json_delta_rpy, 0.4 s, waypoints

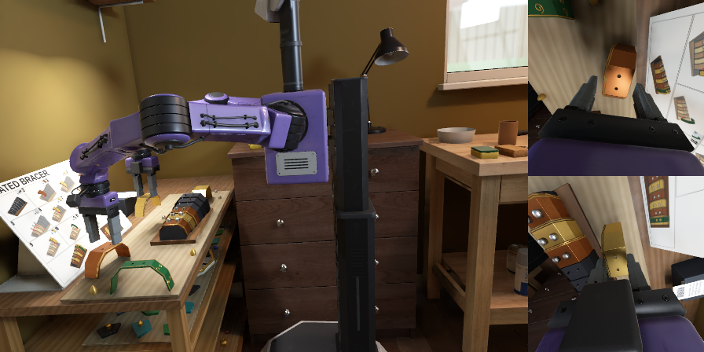R 557 22 134, 1 0 -100, 100 -8 1, 39. L 553 292 92, 0 0 -100, 98 -22 0, 64. Base. Camera -12 1118 444, 15 -96 -24, -99 -13 -8

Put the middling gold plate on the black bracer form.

{"right": {"position": {"x": -50.0, "y": -7.8, "z": 42.6}, "rotation": {"roll": 0.0, "pitch": 0.7, "yaw": -34.7}, "grip": 0.39}, "left": {"position": {"x": 0.0, "y": -0.1, "z": 0.0}}}
